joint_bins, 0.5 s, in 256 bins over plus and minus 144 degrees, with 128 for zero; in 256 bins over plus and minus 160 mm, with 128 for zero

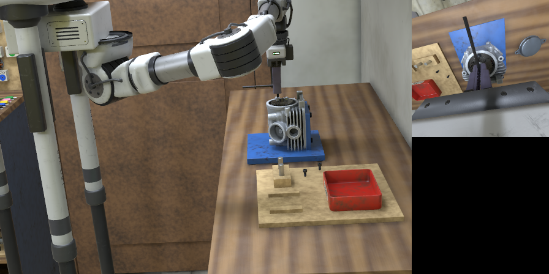R joints 33 102 -78 112 106 -96 -100, 638 189 176, 0 0 -100, -3 100 0, 4. Torso joints 642. Base. Camera 628 -1573 657, -10 94 -32, 99 8 -8

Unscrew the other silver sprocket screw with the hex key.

128 132 125 128 131 132 183 0 127 128 128 128
